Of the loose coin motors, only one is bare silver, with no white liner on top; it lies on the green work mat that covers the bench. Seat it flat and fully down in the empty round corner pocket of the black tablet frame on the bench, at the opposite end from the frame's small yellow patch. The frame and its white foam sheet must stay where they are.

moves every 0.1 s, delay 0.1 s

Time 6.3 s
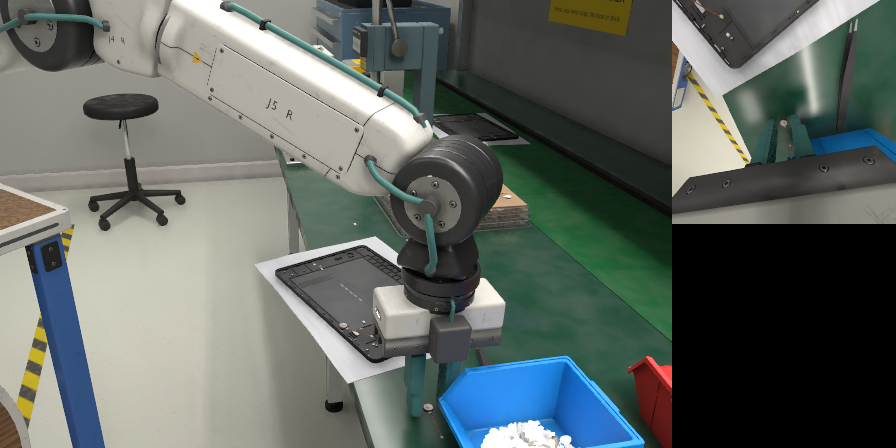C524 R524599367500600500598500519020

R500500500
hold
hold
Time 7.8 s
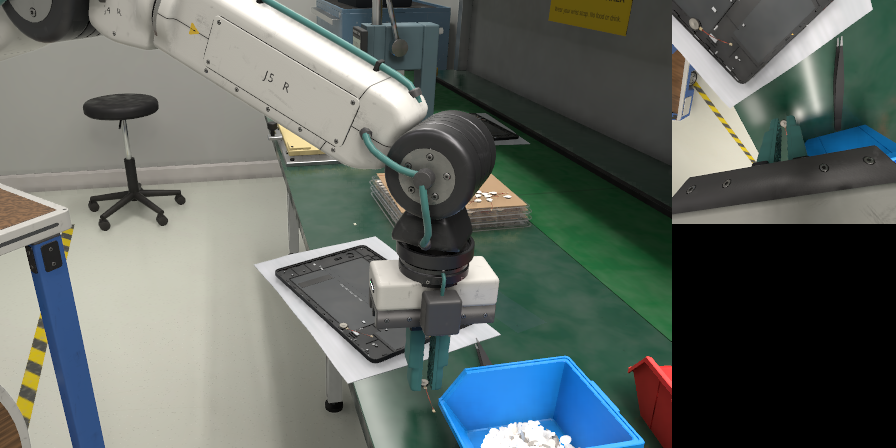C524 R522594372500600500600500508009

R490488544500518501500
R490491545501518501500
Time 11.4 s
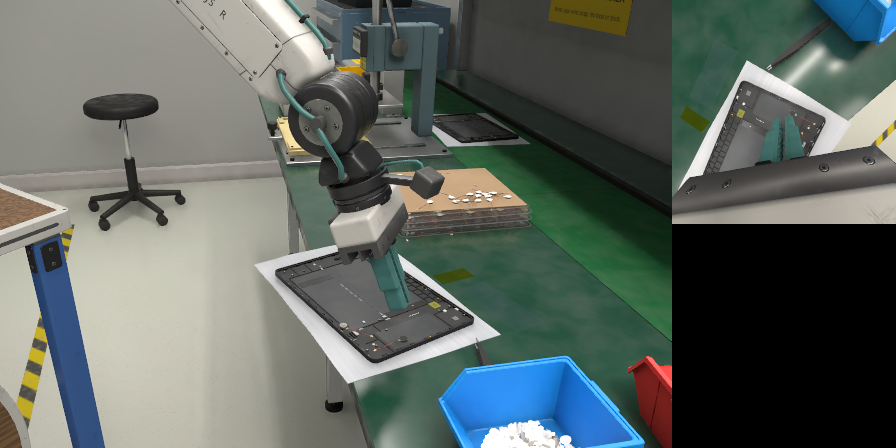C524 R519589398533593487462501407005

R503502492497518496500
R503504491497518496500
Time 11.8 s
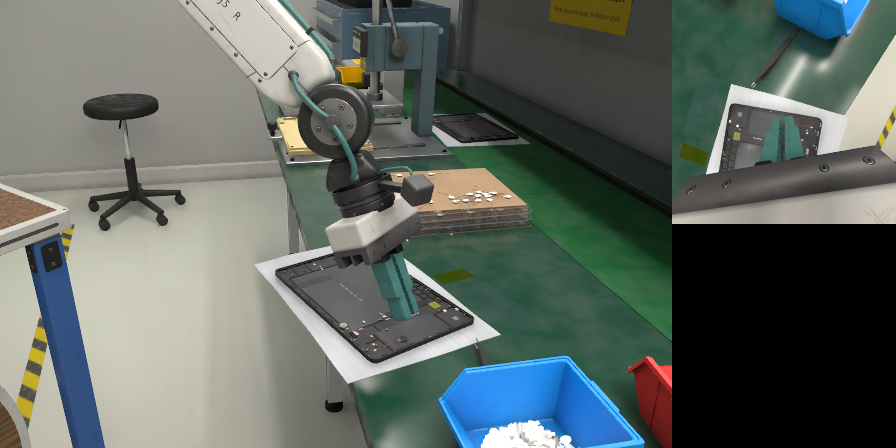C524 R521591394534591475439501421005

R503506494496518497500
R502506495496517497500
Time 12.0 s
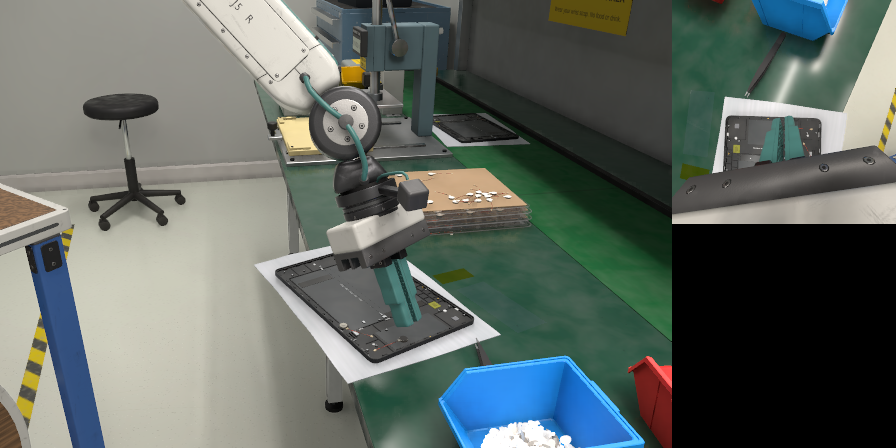C524 R521592393532589468428500430005

R501506497497515498500
R500505498498511498500
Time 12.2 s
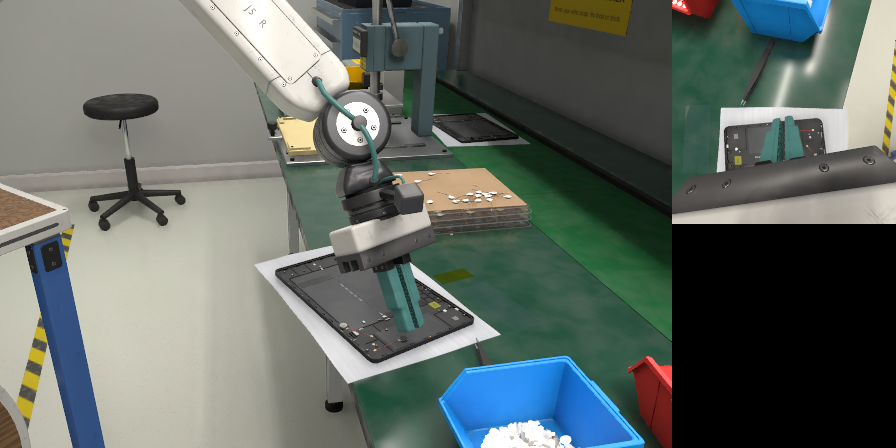C524 R522593392529588462420500439005

R500503500498506499500
R500501500499503500500
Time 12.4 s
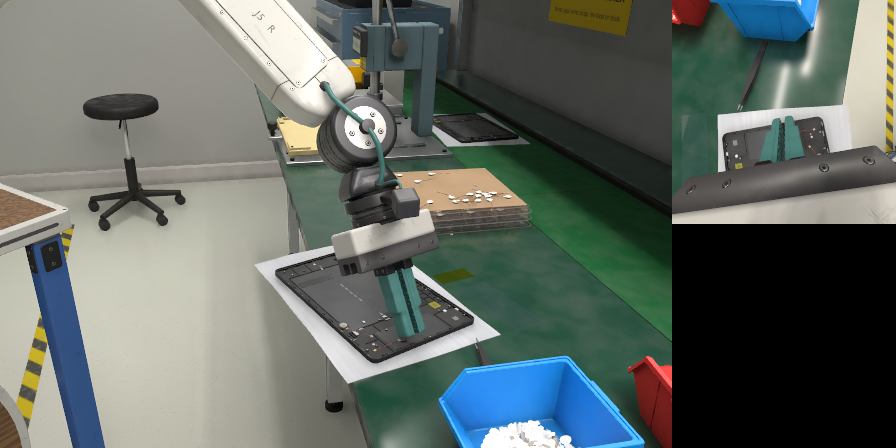C524 R522594391528587458416500445005

hold
hold
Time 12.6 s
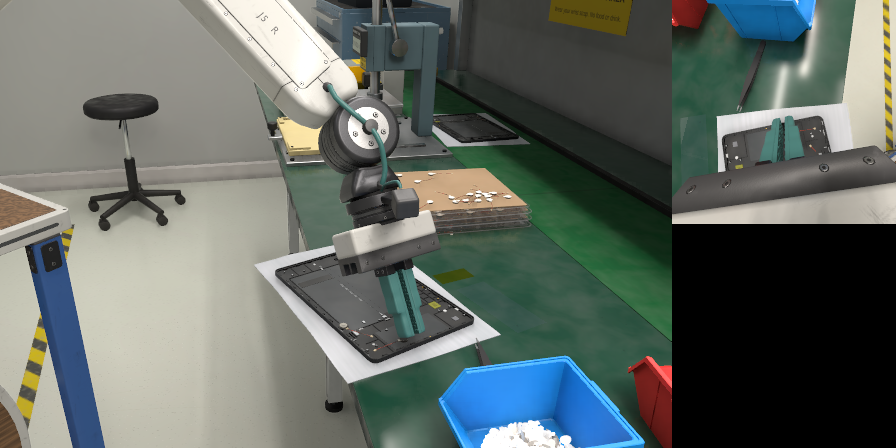C524 R522594392527587457415500447005

hold
R500503500
R500505500
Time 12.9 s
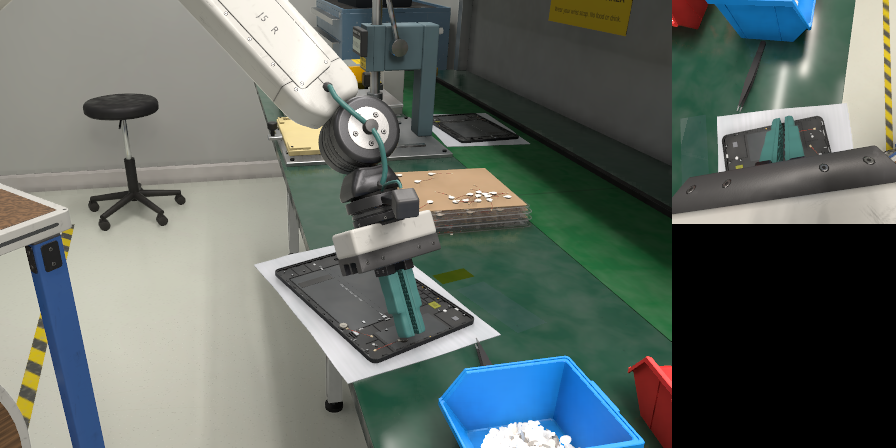C524 R522595392527587458416500446005

R500505500
R500504500
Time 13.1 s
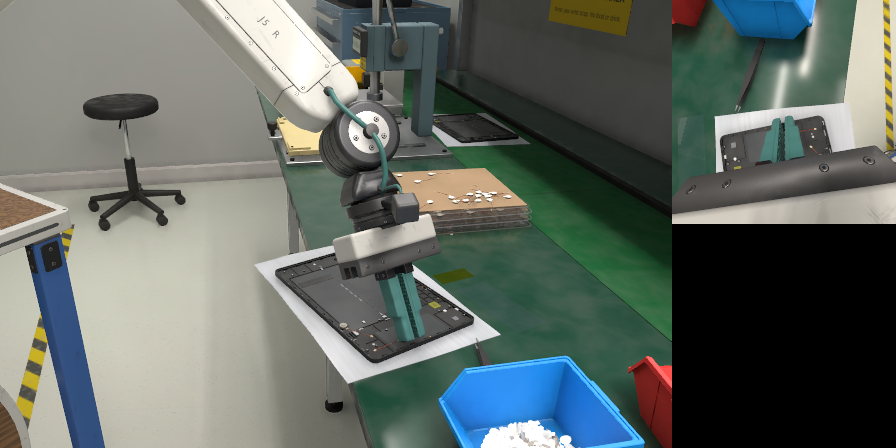C524 R522596392527587458416500446005

hold
R499501501
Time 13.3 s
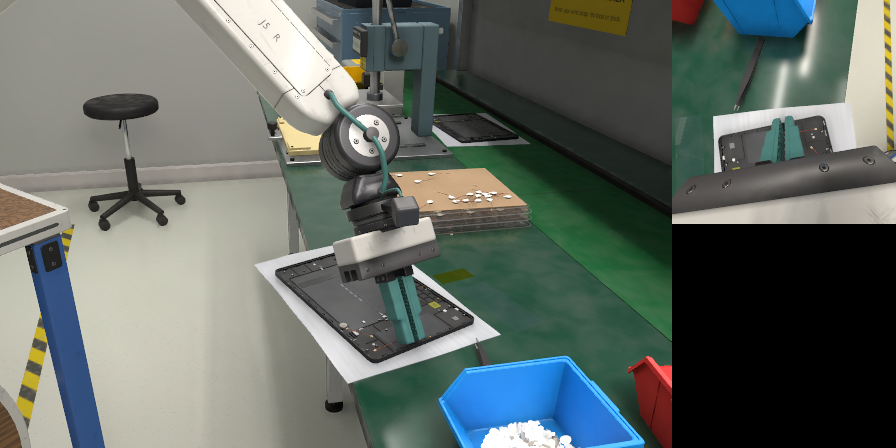C524 R522597392527587458416500446005

R498500503
R497500504
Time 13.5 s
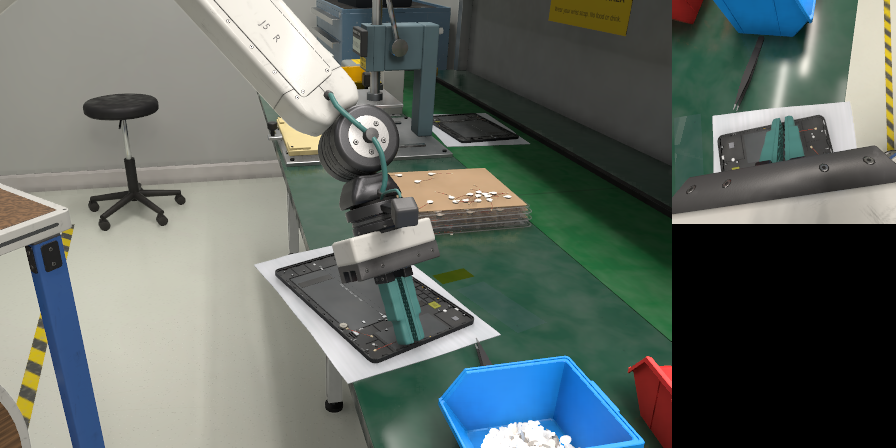C524 R522597392527587458416500446005

R497499504
R498500504
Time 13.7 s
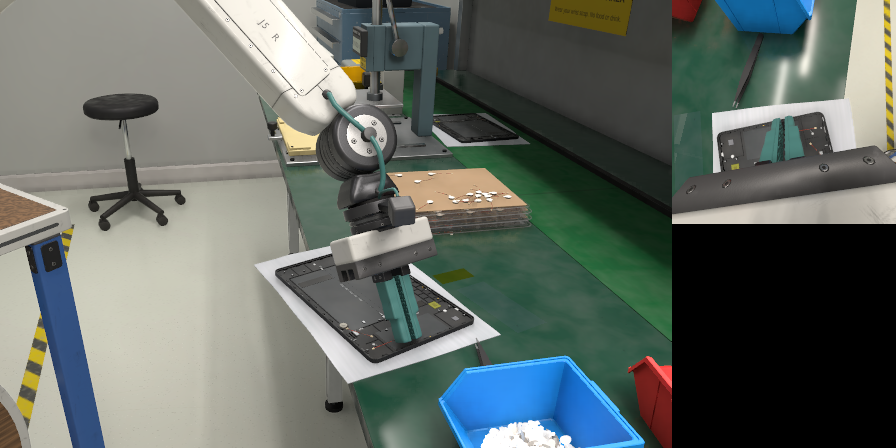C524 R521597393527587458416500446005

R498500503
R498500502
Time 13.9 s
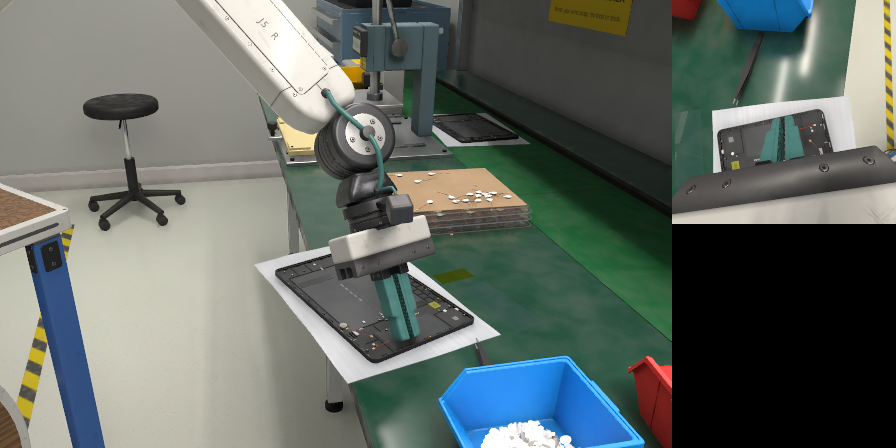C524 R521597394527587458416500446005

hold
hold
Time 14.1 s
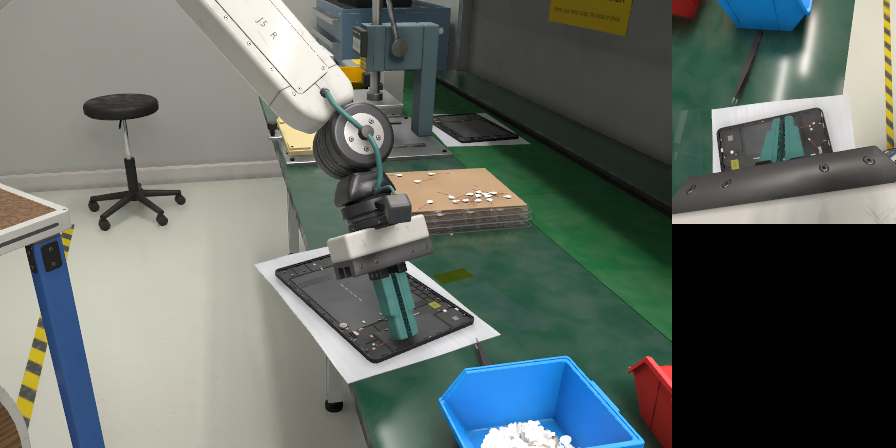C524 R520597394527587458416500446005

hold
R500498499500500500513
R501495499501500500500
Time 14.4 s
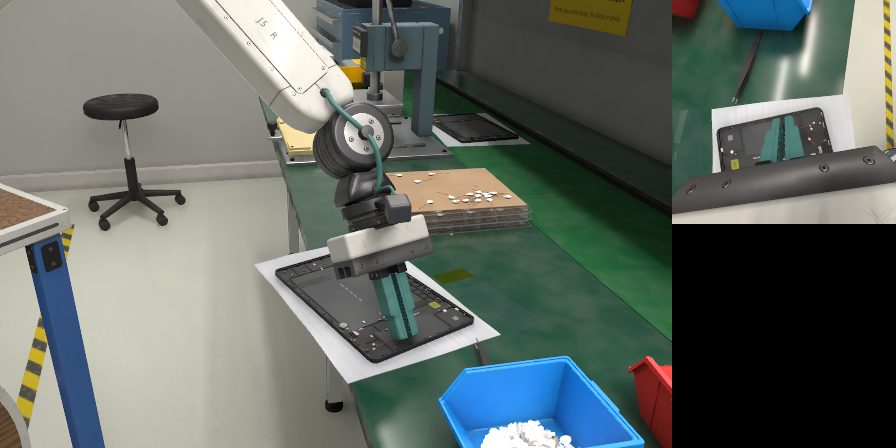C524 R520597394527587458416500446005

R501495499504504502500
R500497499507508504500
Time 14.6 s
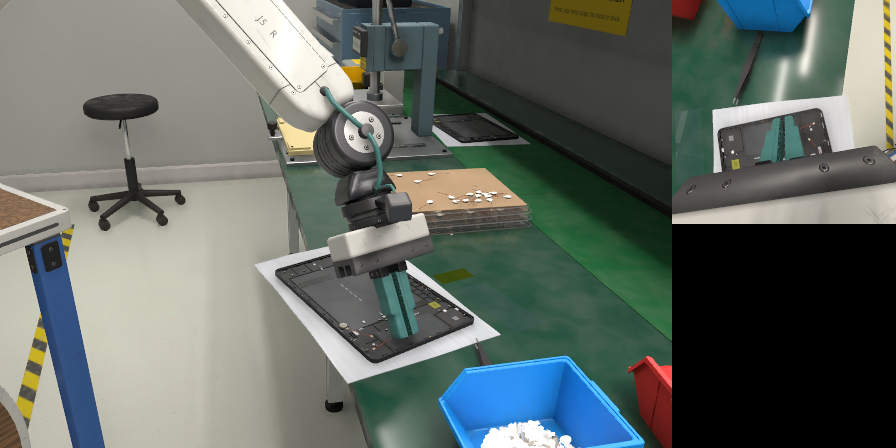C524 R521596394527587458416500446005

R500497499510510505500
R500496500513512506500
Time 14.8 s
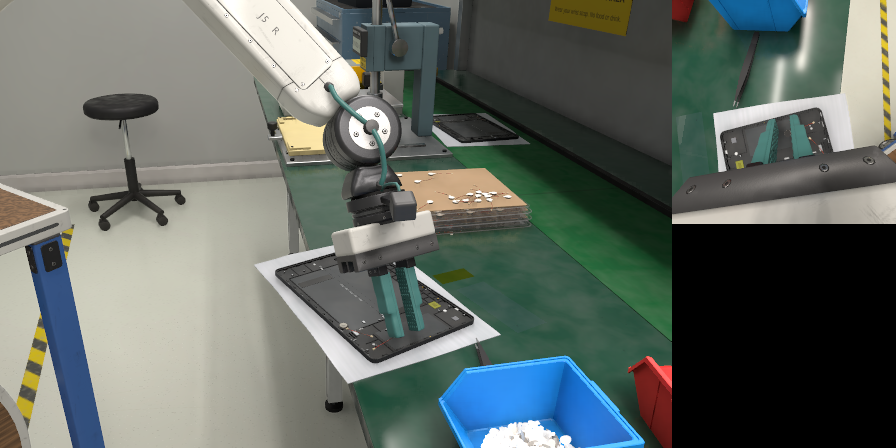C524 R521595394522590461413500452018

R500496501514513506500
R500496502514512505500
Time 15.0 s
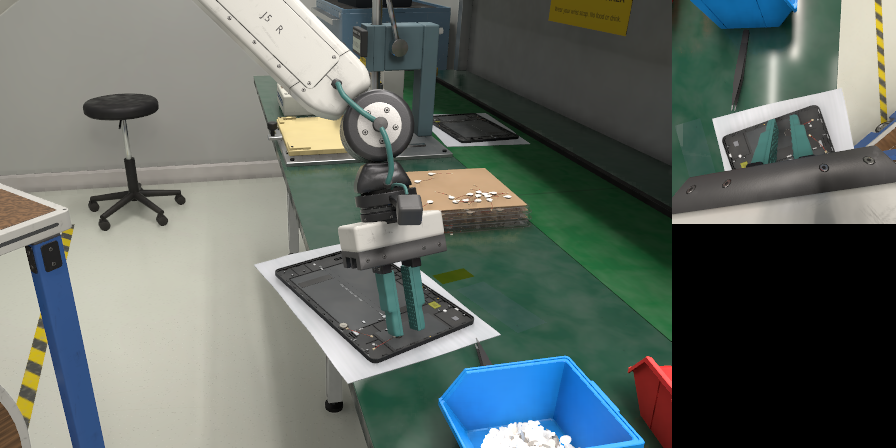C524 R521594393514594468408500460018

R500496501514512504500
R500495500514513503500
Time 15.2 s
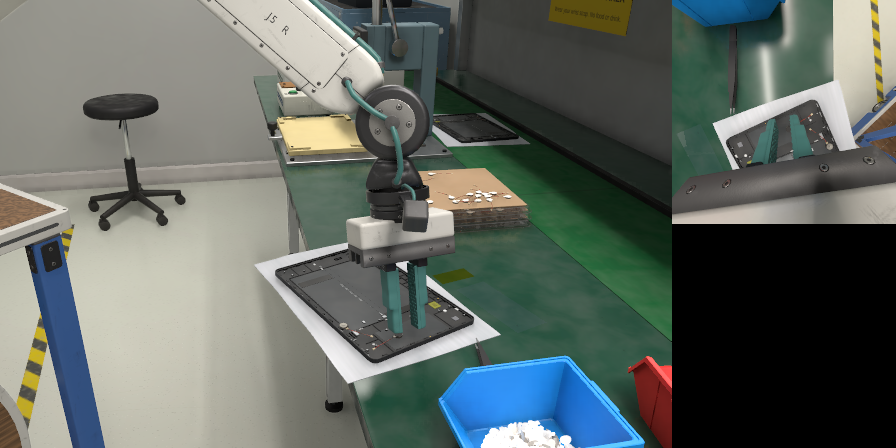C524 R521594394507597477405500468018

R499496501514513503500
R499496500515513502500
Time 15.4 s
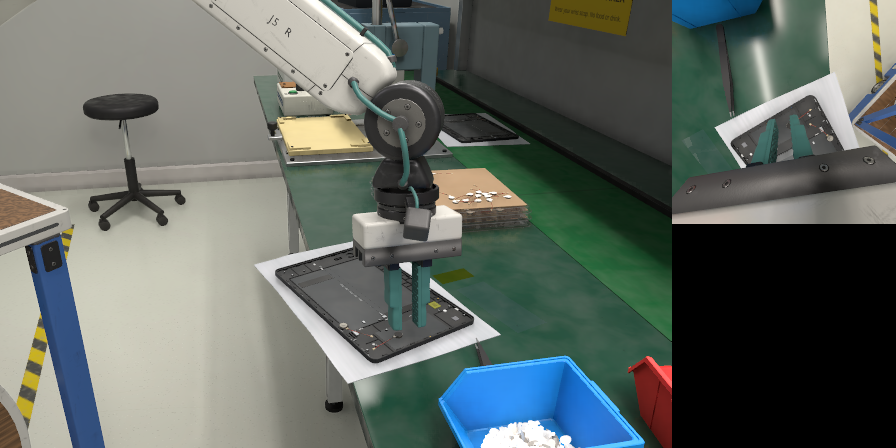C524 R521593394503599487402500478018

R500497501515513501500
R500496501515513501500
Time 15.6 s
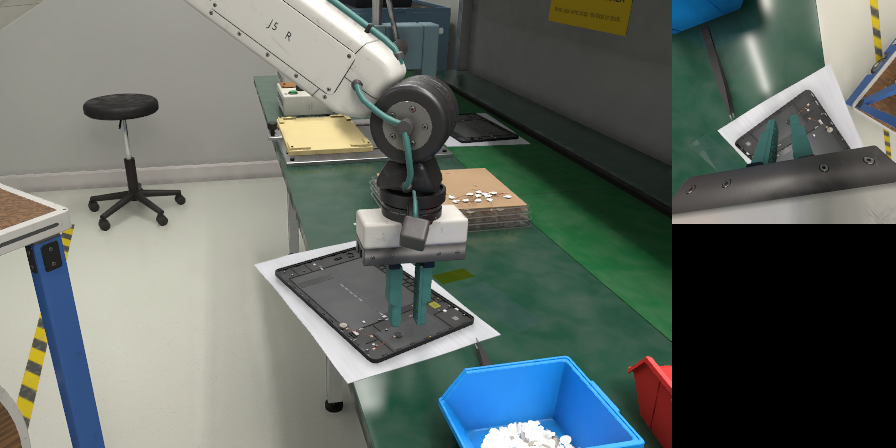C524 R521592394500600498401500488018

R499496502515512500500
R499496502514512499500
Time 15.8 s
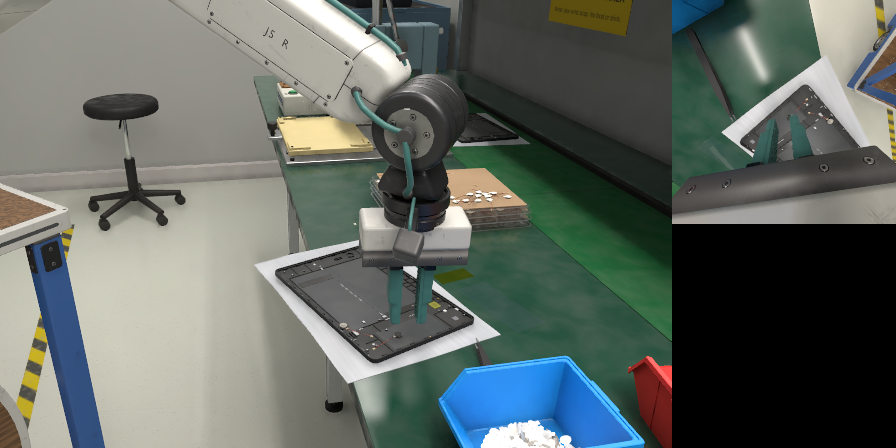C524 R521591395500600509400500498018

R499496502514513498500
R500497502515513498500
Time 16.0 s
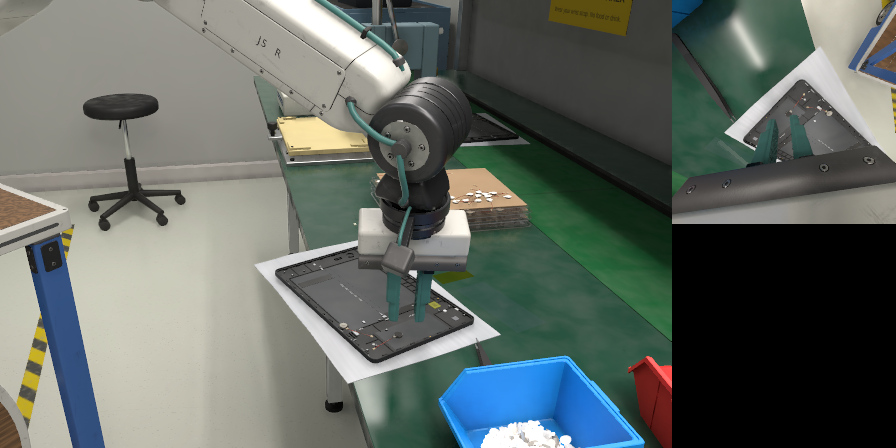C524 R520590395501598520400500507018

R499498502515513497500
R499499504514513496500
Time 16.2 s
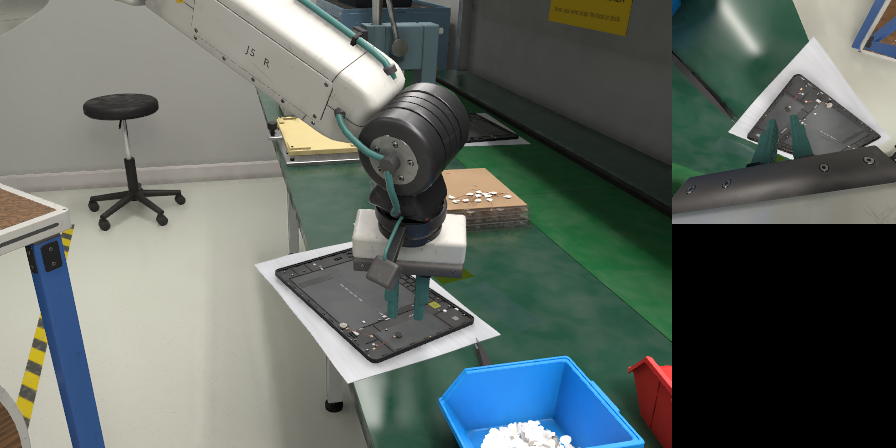C524 R520589395505595530401500517018

R498500503514513496500
R499501503514512495500
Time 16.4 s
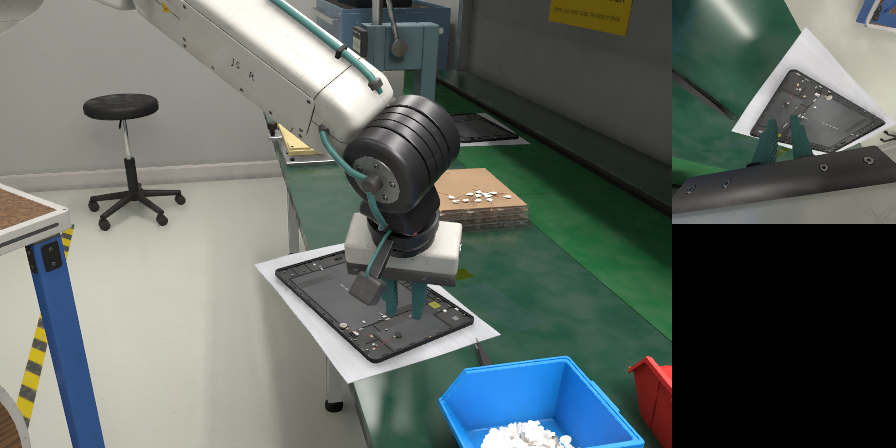C524 R520589396511591540404500527018

R499502502513512494500
R499503503513513494500
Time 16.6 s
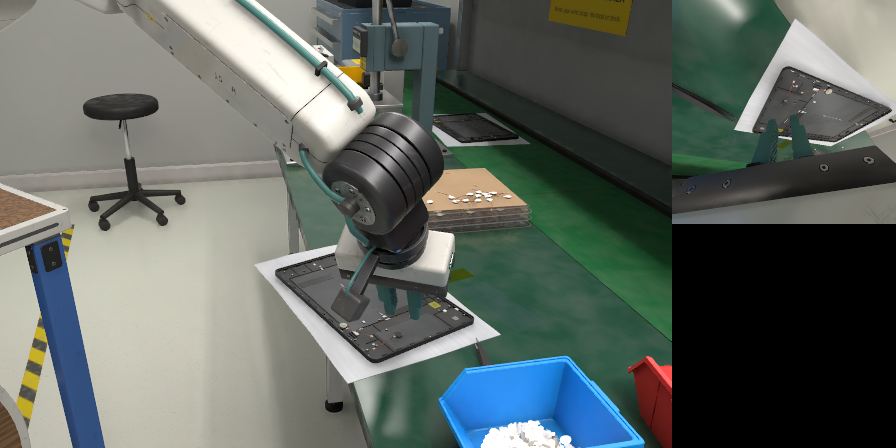C524 R520590397518586548407500536018

R499504502513513493500
R499503501513513492500
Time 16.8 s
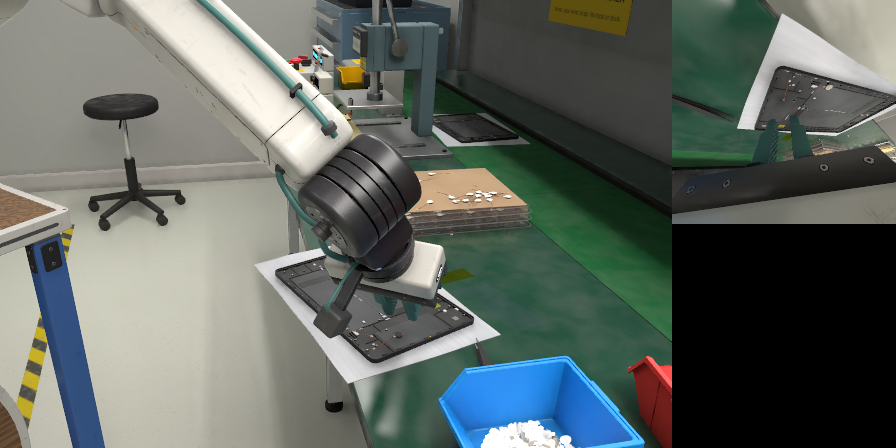C524 R520590397527580554411500545018

R500503501512513492500
R500504501511512491500
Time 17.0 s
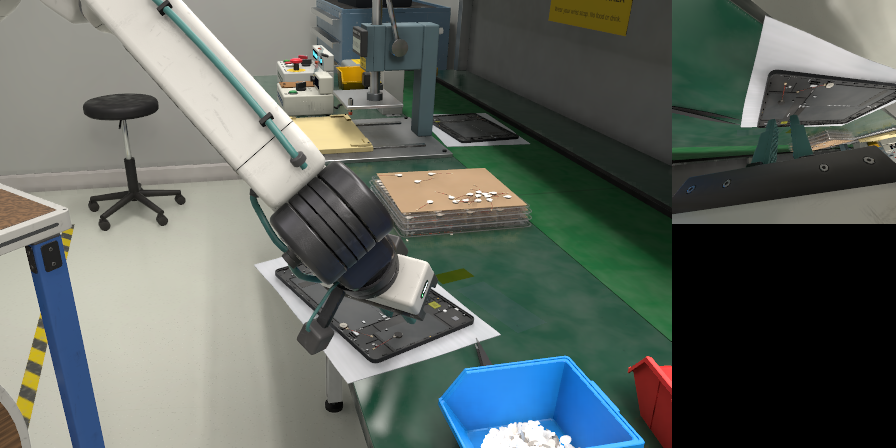C524 R520591398537573558416500554018

R500504501511512490500
R499504500511513490500
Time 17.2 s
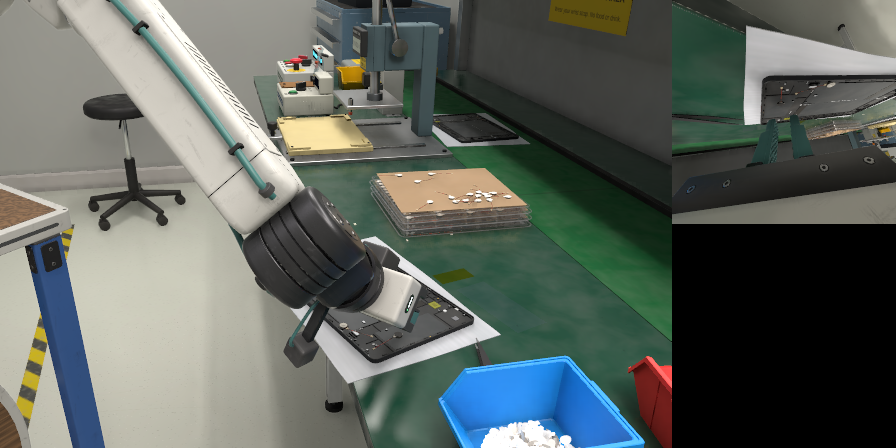C524 R520592398547565560421500561018

R499503500510512491500
R500503500508510492500
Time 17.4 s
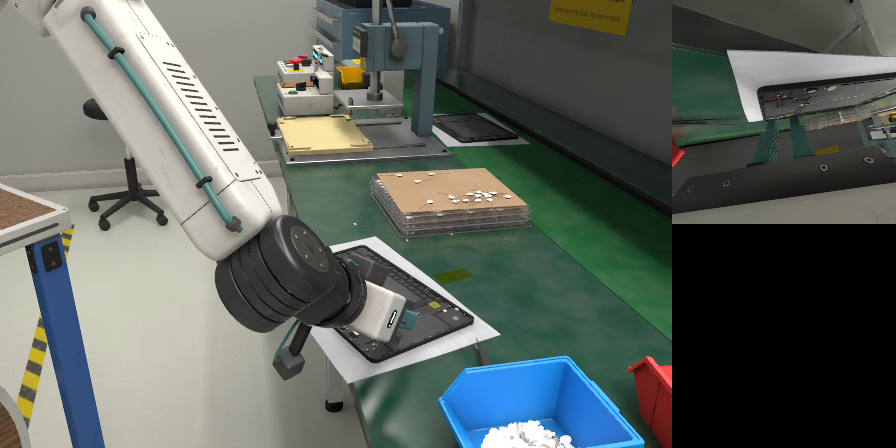C524 R520593398557556560427500569018

R500502500505507494500
R500501500503504496500
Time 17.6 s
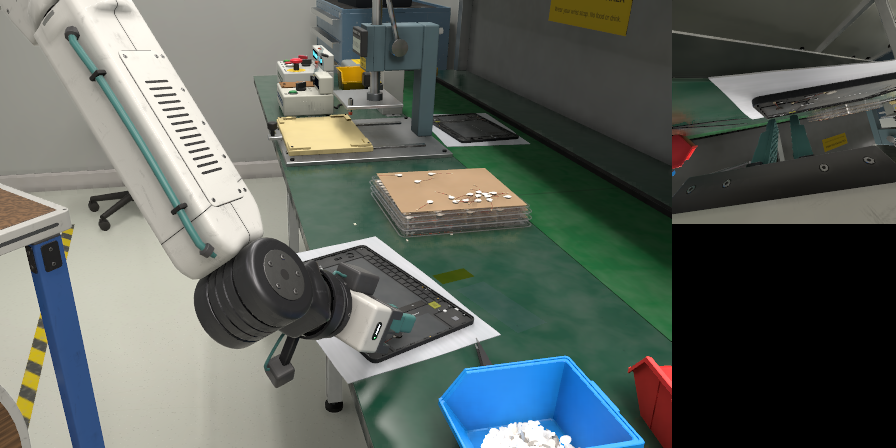C524 R520593398565548559433500574018

R500500500502502498500
hold
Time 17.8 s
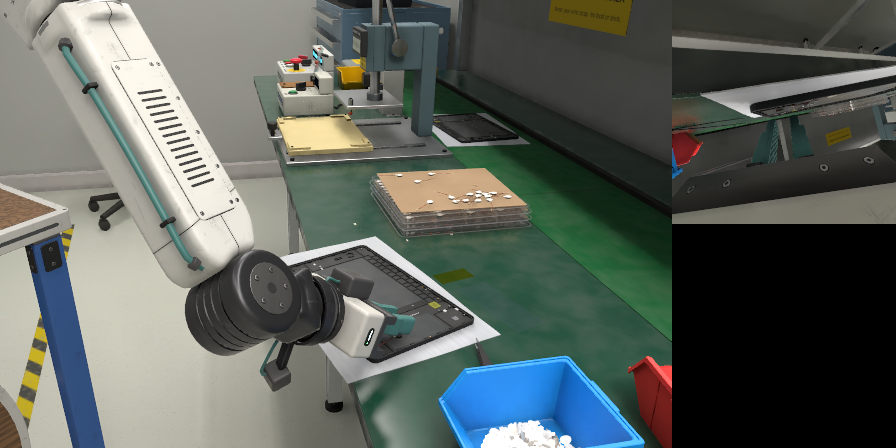C524 R520594398568545558436500577018

hold
R500502500
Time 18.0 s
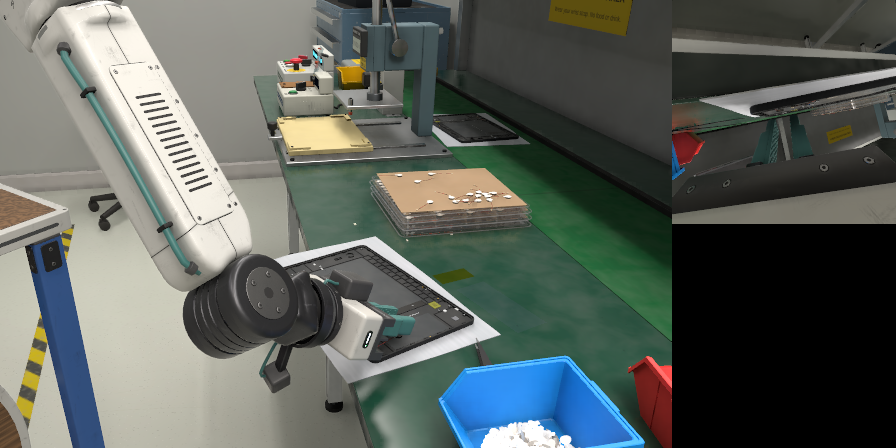C524 R520594398569544557436500577018

R501505500
R501505500
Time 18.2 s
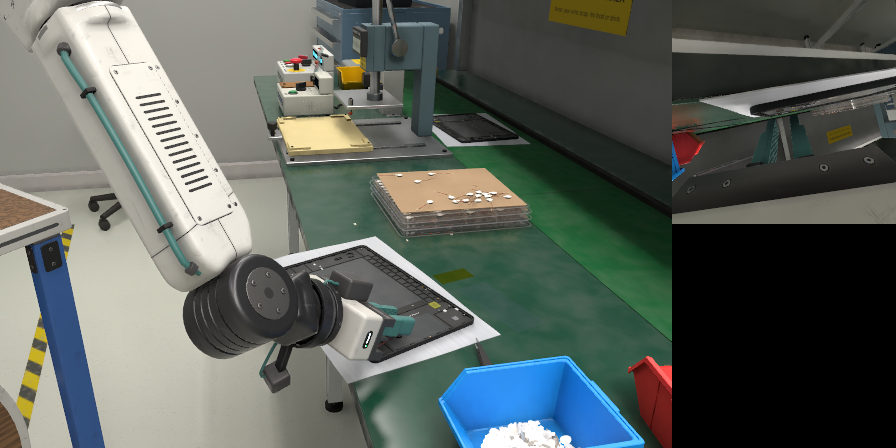C524 R520594398569544558436500577018

R500503500
R500502500
